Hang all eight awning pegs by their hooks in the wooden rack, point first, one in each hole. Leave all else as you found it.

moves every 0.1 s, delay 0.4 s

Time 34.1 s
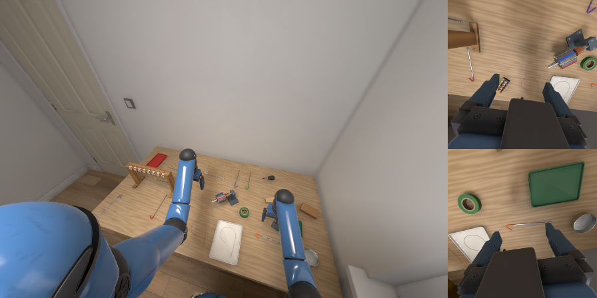C540 R567701335500600500595500470094e559651256 L459679377500600500595500470094e455644301 E517540

hold
R496498501500496500500 L500499502500505500500
R491494503501490500500 L499498506501512500500
R484489505502482501500 L498497512502521501500
R477485507502474501500 L497495518503531502500
R473483508502470501500 L496494521504537502500
R472482508502469500500 L495494522504538502500
R472482508503468500500 L496494521504539503500
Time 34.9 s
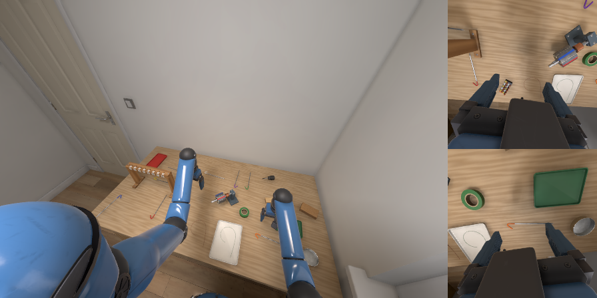C540 R563699336499600501599501485094e558651256 L459678380500600501588501453094e455643303 E517540

R472482507504468500500 L496493521504539504500
R472482507504469500500 L496494520503538505500
R472481507504469500500 L496494520503538505500
R472481506504468500500 L496493521503539506500
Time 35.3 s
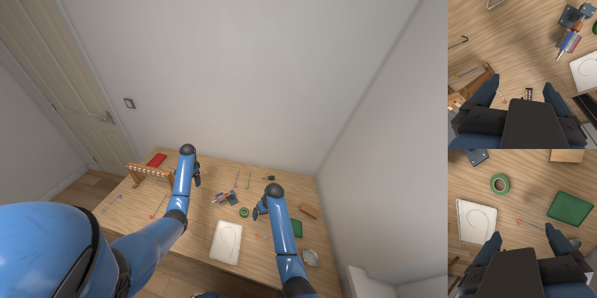C540 R550691340498600505595501532094e555649259 L457676389499600508547507412094e455639308 E517540

R471481506504469499500 L496493520503538506500
R471480506505470499500 L497493520503538507500
R472480506506469499500 L496493520503538508500
R473480505506469498500 L496492519503537508500
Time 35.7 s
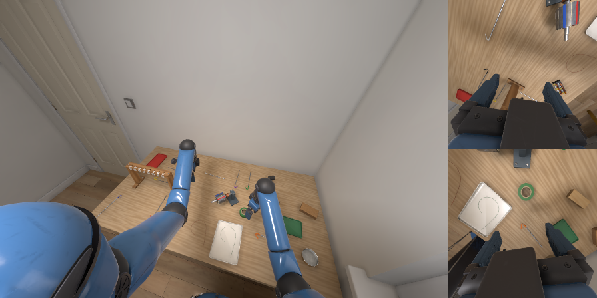C540 R538683343495599509568497573094e551648262 L455673399497599513489513401094e455635314 E517540

R473481504505471498500 L496493518503536508500
R478484504505477499500 L497494515502530507500
R485489503504484499500 L498495511501521505500
R492495501502491499500 L500498505501511503500
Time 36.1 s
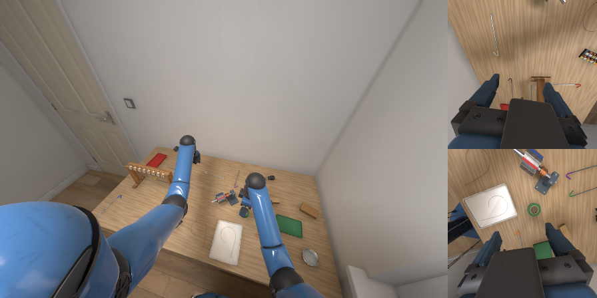C540 R527675345492599514532490594094e547646264 L454670407496598518441512420094e455631317 E517540

R497498500 L500499501501504501500
hold
L500499500
hold
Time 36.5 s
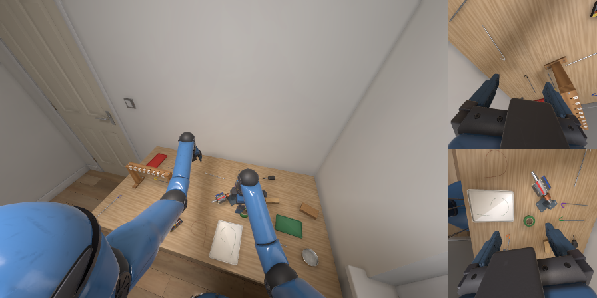C540 R518669347490598517500483599094e543644266 L453668413495597523414507450094e454627321 E517540

hold
B500502497
B499506488
B498512476
B498519464
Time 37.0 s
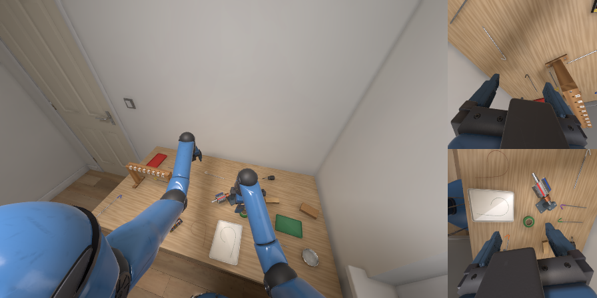C540 R518669347490598517500483598094e543644266 L453668413495597523413507451094e454628321 E517540

B497525454
B497529445
B497533437
L500500500 B497536431
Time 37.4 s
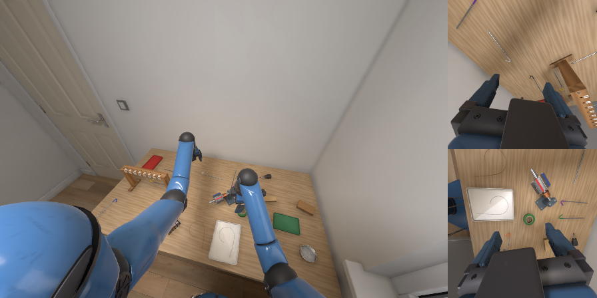C540 R518669347490598517500483598094e542644267 L452668413495597523413507451094e453628321 E517540

B497538426
B497538425
B497539425
B496538427
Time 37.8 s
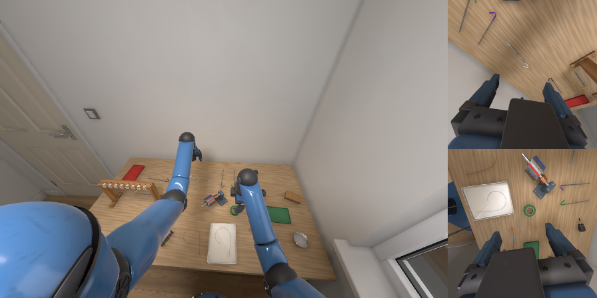C540 R518669347490598517500483598094e543644267 L453668413495597523413507451094e454628321 E517540

B497536430
B497533436
B497530444
B497524453
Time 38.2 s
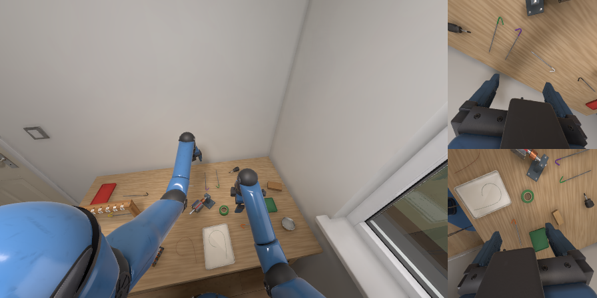C540 R518669347490598517500483598094e543644266 L453668413495597523413507451094e454628321 E517540

B498519463
B498513474
B499507486
hold
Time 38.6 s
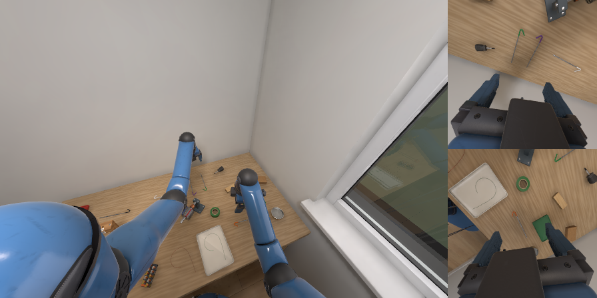C540 R518669347490598517500483599094e544644266 L453668413495597523413507451094e455628321 E517540

hold
hold
hold
hold
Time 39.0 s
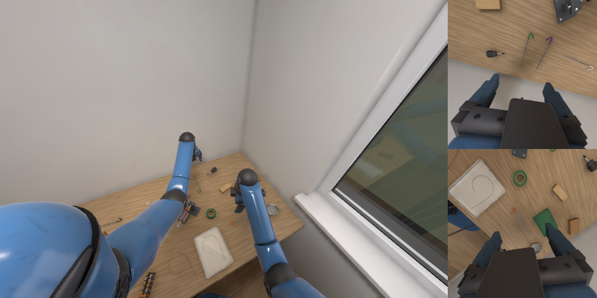C540 R518669347490598517500483598094e544644266 L453668413495597523413507451094e455628321 E517540

hold
R500503500e500503500 L500503500e500503500
R500509500e500509500 L500509500e500509500
R501515499e500516500 L500515500e500516500
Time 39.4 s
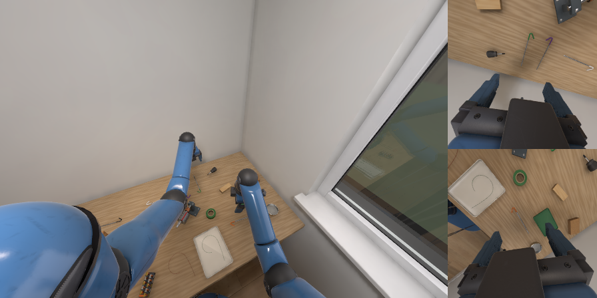C540 R518669347490598517500483598094e543644266 L453668413495597523413507451094e454628321 E517540

R500520500e500520500 L500520500e500520500
R500524500e500522499 L500524500e500522499
R500525500e500522498 L500525500e500522499
R500522500e500521499 L500522499e500521499
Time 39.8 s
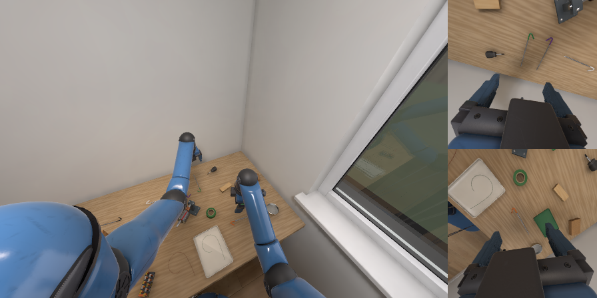C540 R518669347490598517500483598094e543644267 L453668413495597523413507451094e454628321 E517540

R500520499e500520500 L500519499e500520500
R500520499e500520500 L500519500e500520500
R500520500e500520500 L500520500e500520500
R500520500e500520500 L500520500e500520500
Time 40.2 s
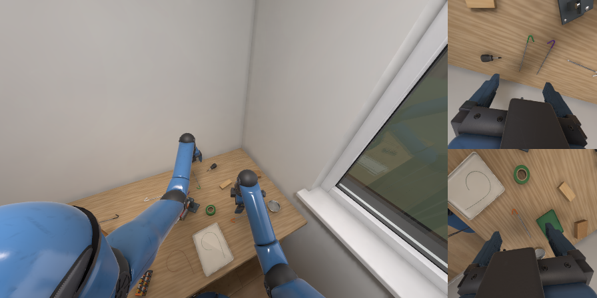C540 R518671347490598517500483599094e543643266 L453670413495597523413507451094e454627320 E517540

R500519500e500520500 L500519500e500520500
R500519500e500520500 L500519500e500520500
R500519500e500520500 L500519499e500520500
R500519499e500520500 L500519499e500520500
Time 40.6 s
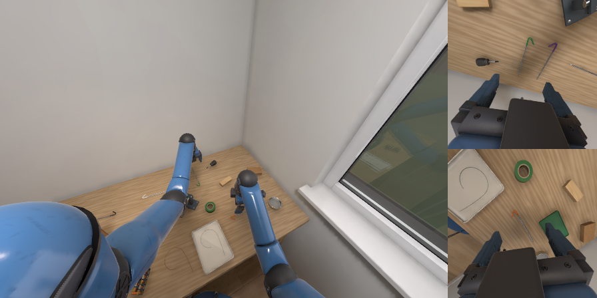C540 R518671347490598517500483599094e543644266 L453670413495597523413507451094e454627321 E517540

R500519499e500520500 L500519500e500520500
R500519500e500520500 L500519500e500520500
R500516500e500519501 L500516500e500519501
R500510500e499516502 L500510500e500516501
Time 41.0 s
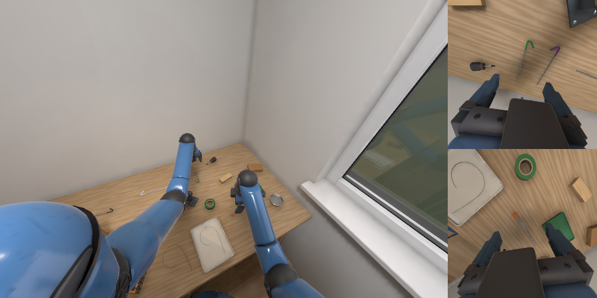C540 R518671347490598517500483598094e543645266 L453670413495597523413507451094e454628320 E517540

R500504500 L500504500
hold
hold
R500501499
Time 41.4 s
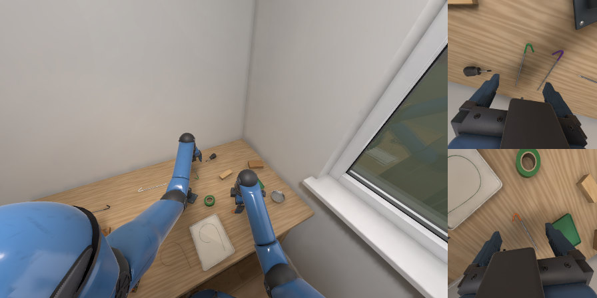C540 R518669347490598517500483598094e543644266 L453668413495597523413507451094e454628321 E517540

hold
R500501500500500500460 L501501499500500500460
R499503499500496499460 L503504495497501499460
R497506499500491497460 L505508490493502499460
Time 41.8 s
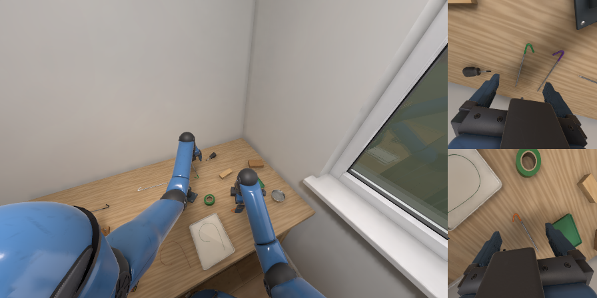C540 R518669347490598517500483598094e543644267 L453668413495597523413507451094e454627321 E517540

R495510498500486494500 L507512483488503498500
R494514498500482493467 L510516478484505497500
R494513498499485495500 L508515482487504497466
R497510499499492497500 L505511489493502499500
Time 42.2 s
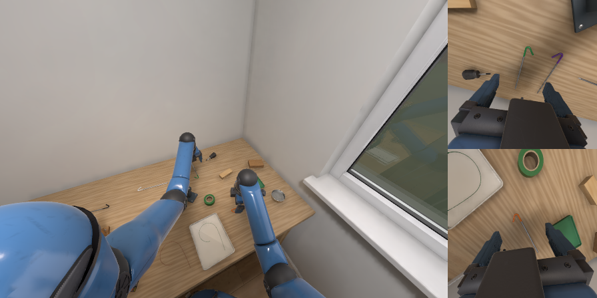C540 R517671347491598516493483598083e543644266 L454670411496598518413506452094e454627321 E517540

R499505499500497499500 L502505495497501500500
hold
R500500499
hold
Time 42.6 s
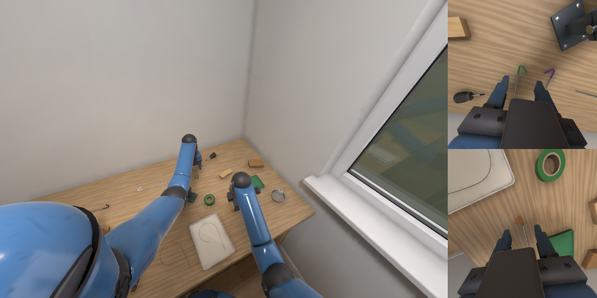C540 R515676346495599514472485595050e541644266 L457676403500600501410500456050e455625323 E517540

hold
R500504500497499499500
R500510499494499498500 L500502500
R500518498491500497500 L500509500
R500525497490500496500 L500518500500500499500
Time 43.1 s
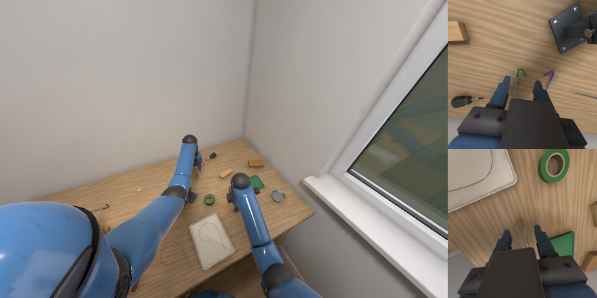C540 R515677346495599514471485595050e541644266 L457677403500600500410500456050e455625323 E517540

R500525498 L500528500
R500523499498500499500 L500532500
R500517500 L500525500
R500510500 L500515500
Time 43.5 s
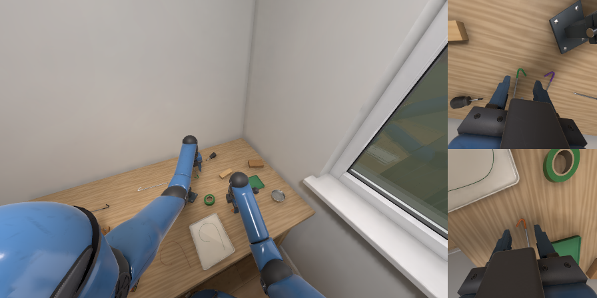C540 R515681346498600506470494595050e540642269 L457678403500600500410500456050e455625323 E517540

L500507500
hold
hold
R500502500500500500460 L500503500500500500460
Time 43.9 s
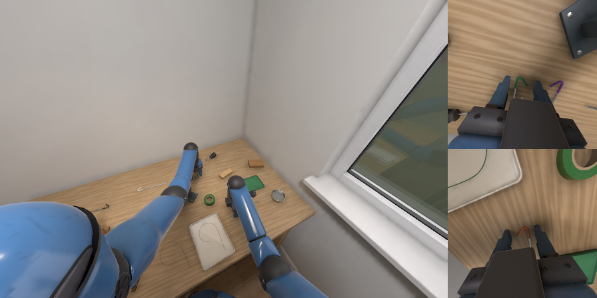C540 R515692345501600500470501595050e540641270 L457691403500600500410500456050e455624324 E517540

R500502500500500500460 L500503500500500500460
R500502500500500500460 L500502500500500499460
L500503499500500499460
R500502500500500500460 L500503500500500500472
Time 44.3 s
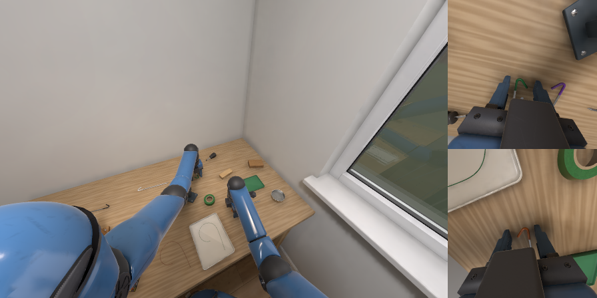C540 R515692345500600500470500595050e540642270 L457692403500600500410500456050e455624324 E517540

R500502500500500500473
hold
hold
hold
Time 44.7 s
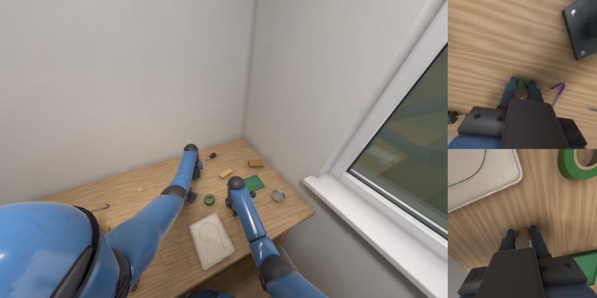C540 R515692346500600500470500595027e540642270 L457692403500600500410501456026e455624324 E517540

hold
R501497499499501499500 L503496501500500499500
R504490498499504498500 L507488502501498498500
R512482497500513493500 L517476504501494495500
R522477497502522487500 L528468504502491491500
R529472505508527484500 L535464504502489489500
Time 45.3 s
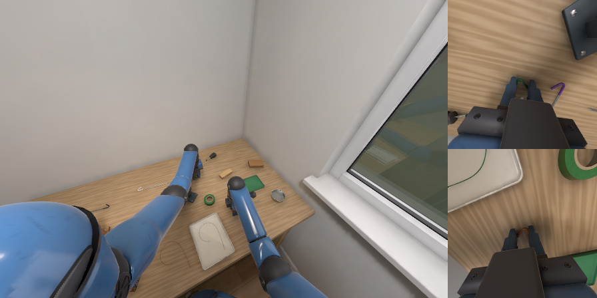C540 R515692345500600500470500595026e540642270 L457692403500600500410500456026e455624324 E517540

R533469513513528483500 L538466503502490487500
R534466517516527483500 L540466504502492486500
R535465517518527483500 L541467502501494486500
R534464514519528484500 L542467501501496485500
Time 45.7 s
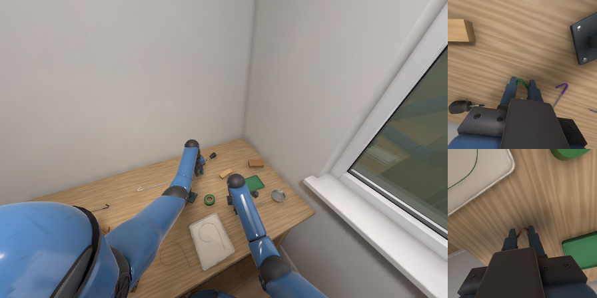C540 R522684344514599501494500600026e539641270 L466681405510599503416510447026e457625323 E517540

R533463510520527486500 L543467499502498485500
R532462507521526486500 L543467497502499485500
R532460506523526487500 L543467495501500485500
R531458506524525487500 L542466495501501485500
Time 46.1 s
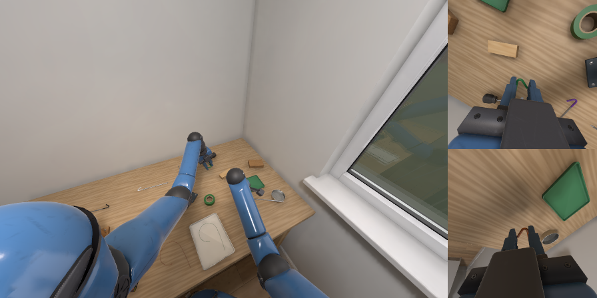C540 R537669351541591513532473591026e538640272 L484666406530595507426528438026e460625323 E517540

R531457504524525487500 L541465494501501484500
R530457501524524487500 L541463493500501484500
R528456498524523488500 L540462492500501484500
R527455496526522488500 L540462490500501485500
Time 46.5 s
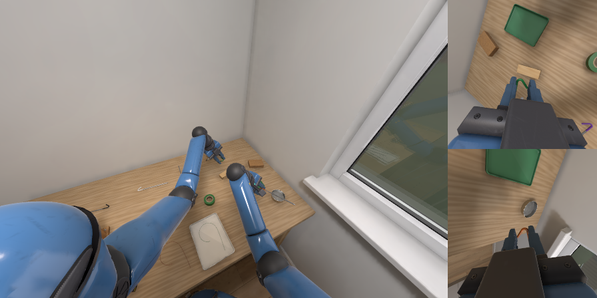C540 R551652354564575519554439557026e538639273 L503651404550586510435545438026e464624323 E517540

R526456495526521487500 L539462488499501485500
R523458495524518487500 L535463488498501486500
R520462495522515489500 L530467490499501487500
R514473495516510492500 L521476493499501490500
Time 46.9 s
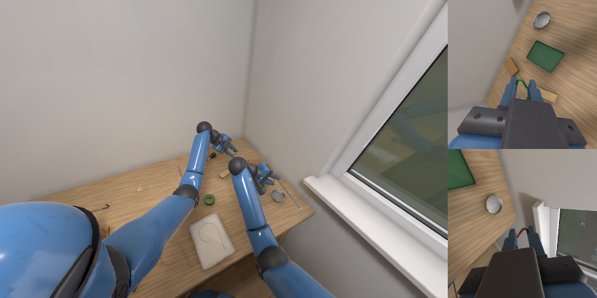C540 R564633354583554516553416509026e538636277 L522635401569571509447559439026e467623323 E517540

R508484497509506494500 L513486495499501494500
R503492498504503497500 L506493497
hold
hold
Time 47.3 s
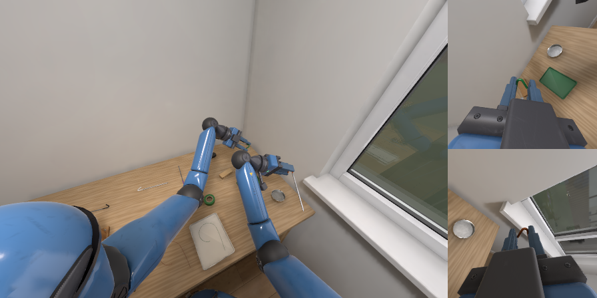C540 R574615352594534509535413466026e539634279 L536620396582557507459567439026e471622323 E517540

hold
B500501502
B499503511
B498506523
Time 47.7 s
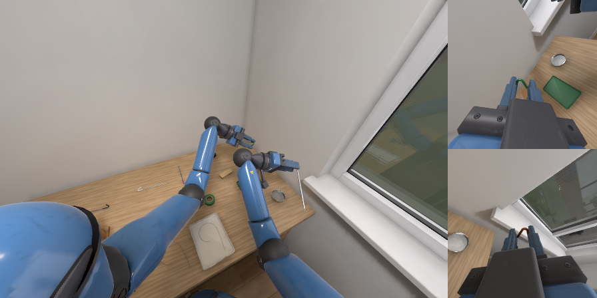C540 R575612351595530507530413460026e539634280 L539617395584554506461568438026e471622323 E517540

R497499500500500499500 B497509536
B496512546
R497498500 B495514555
B494516563
B493517570
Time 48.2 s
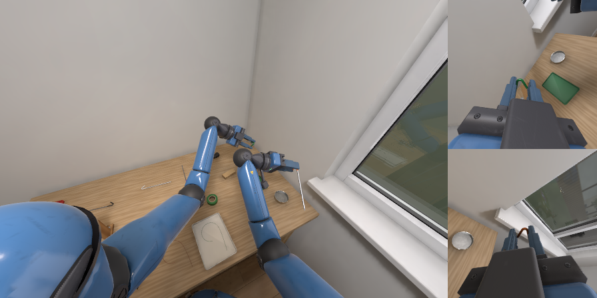C540 R575613351595530507530413460026e536634281 L538617395584554506460568438026e468622322 E517540

B493518573
B493518575
B492519575
R500500499 B493518573
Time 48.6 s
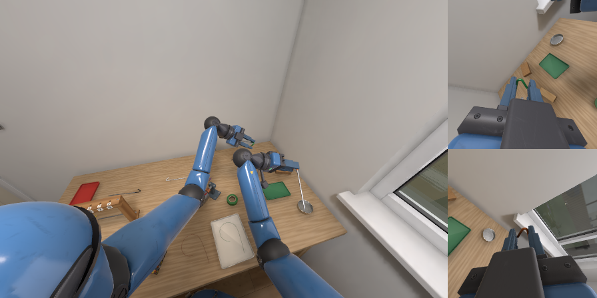C540 R575613351595529507530413460026e536634281 L538618395584554506461568438026e467622322 E517540

B494517568
B494515561
B495513553
B496511543
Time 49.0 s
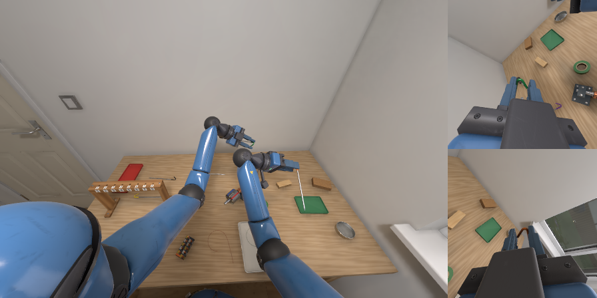C540 R575613351595529507530413460026e536634281 L538618395584554506461568438026e467622322 E517540

B497508532
B498505520
B500502509
B501502507
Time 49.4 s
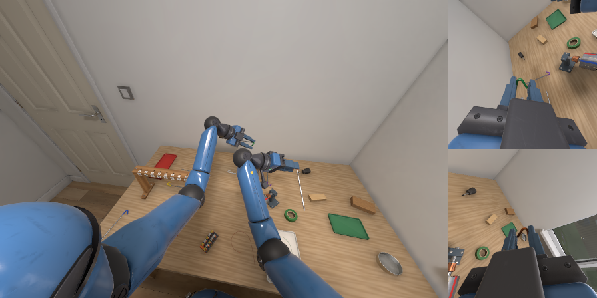C540 R575612351595529507530413460026e539634280 L539617395584554506461568438026e472622323 E517540

B502504516
B503507528
B504510538
B504513548
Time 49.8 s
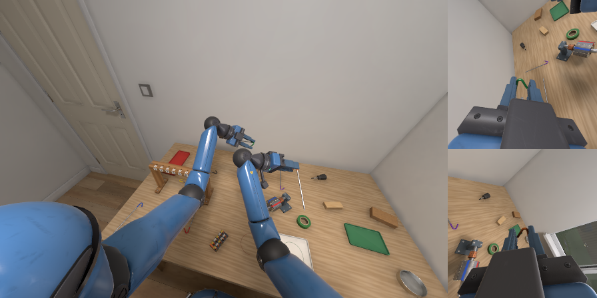C540 R575612351595529507530413460026e539634280 L539617395584554506461568438026e472622323 E517540

B505515557
B506516564
B506518570
B506519574
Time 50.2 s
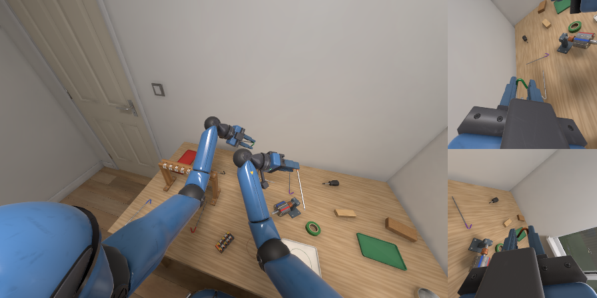C540 R575613351595530507530413460026e536634281 L538617395584554506461568438026e468622323 E517540

B506519576
B507519576
B507519574
B506518570
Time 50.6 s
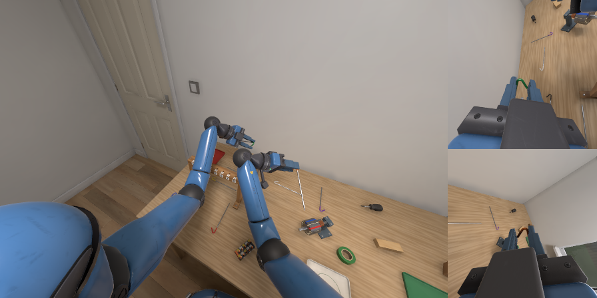C540 R575613351595530507530413460026e535634282 L538617395584554506461568438026e467622323 E517540

B505516564
B505515557
B505513549
B504510539
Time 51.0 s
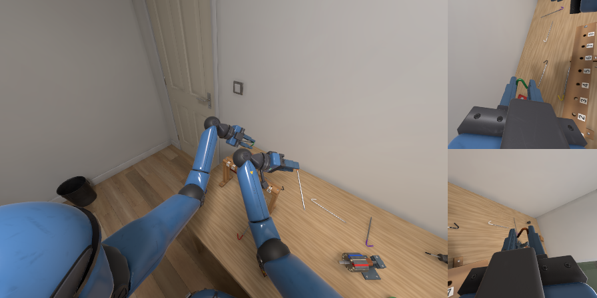C540 R575613351595529507530413460026e536634281 L539617395584554506461568438026e468622322 E517540

B502507529
B501504517
hold
hold
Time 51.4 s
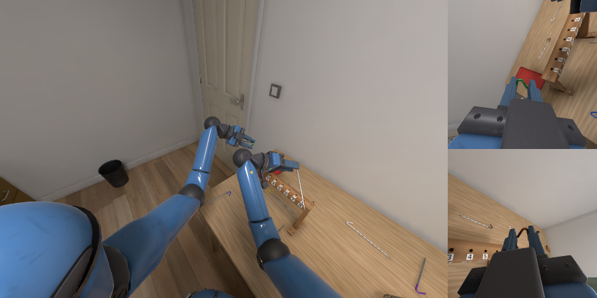C540 R575612351595529507530413460026e538634280 L539617395584554506461568438026e470622323 E517540

hold
hold
hold
hold
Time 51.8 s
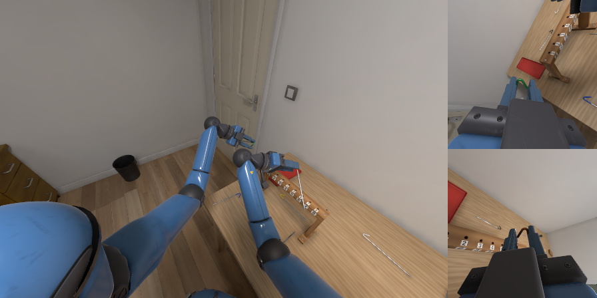C540 R575612351595529507530413460026e539634280 L539617395584554506461568438026e472622323 E517540

hold
hold
hold
E489502
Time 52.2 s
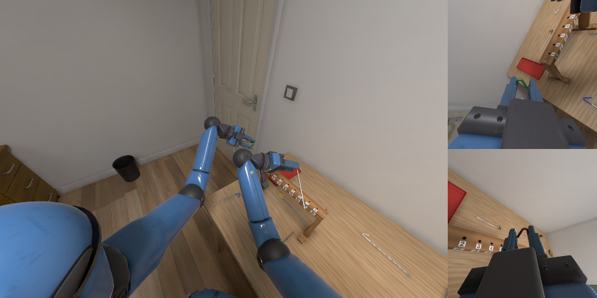C540 R575613351595529507530413460026e539634280 L539617395584554506461568438026e471622323 E517540

E463507
E429514
E398520
E377525
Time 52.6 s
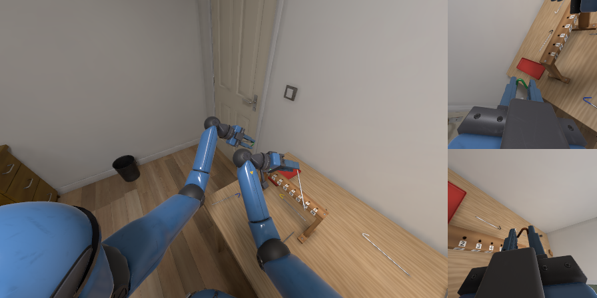C540 R575613351595529507530413460026e539634280 L538617395584554506461568438026e471622323 E517540

E371526
E381524
E406518
E442511
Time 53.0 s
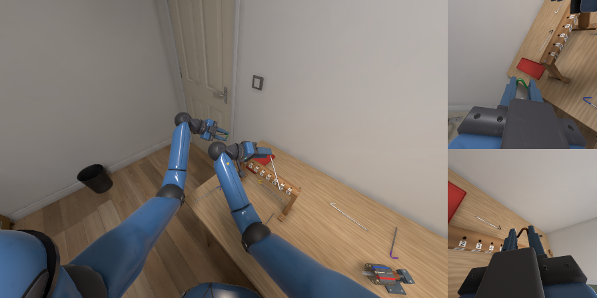C544 R532611369588529537541413472026e520632290 L483616399578554532482568429026e442621309 E499544

hold
hold
hold
hold
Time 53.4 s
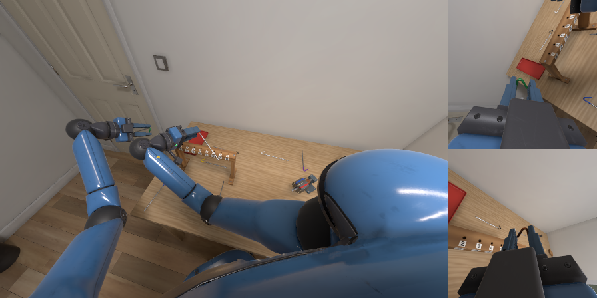C550 R460609368560529574549413494026e487630292 L403614371554554565518568429026e409618273 E471549

hold
hold
R501496501505502503500 L502499500500500499500
R503491502510504508500 L504499501500499498500
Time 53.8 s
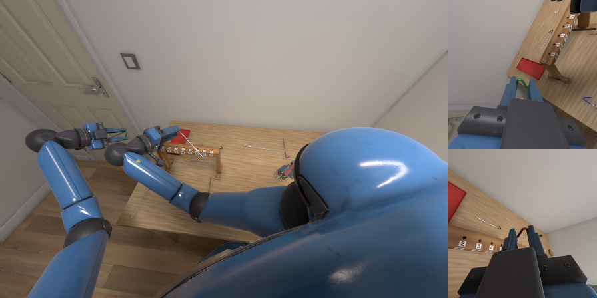C550 R452608365556529578550413497026e483630291 L394613365549554568522568430026e407618267 E467550

R505485502517505513500 L507498502500499496500
R506479503523506517500 L510497503500499495500
R506477503526507518500 L511497503500498494500
R507477503527506519500 L511497503500498494500
R508480502526505519500 L511497502499498494500
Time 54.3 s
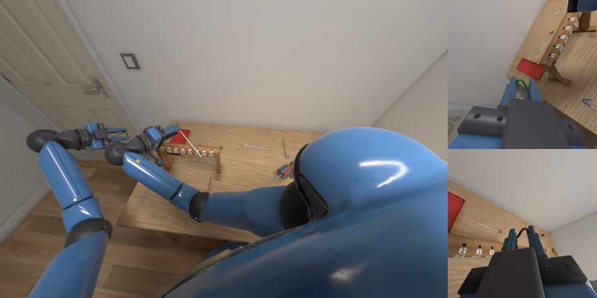C550 R453605366557524579559421482026e483630291 L396613366551552569525567430026e407619267 E467550

R508484502525505520500 L511497502499499494500
R508489501524504521500 L510498503500499494500
R509495500522503520500 L509498503500498494500
R507499500516502515500 L508498502499499495500
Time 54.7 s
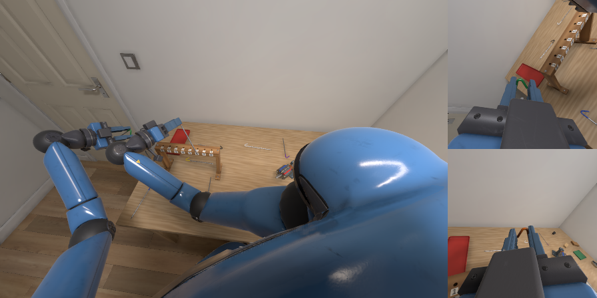C550 R456595367559509580574455450026e484630292 L401612367553548570533564431026e409620267 E467550

R504502500509501508500 L506497501500499497500
R501502500504501504500 L504498500
L501500500500500499500
R500499499 L500500500
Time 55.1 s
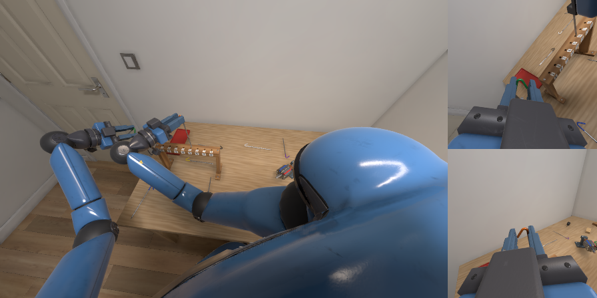C550 R459592368562501578578495438026e485631292 L405611368556544570540560431026e411621267 E467550

hold
hold
hold
L500499499
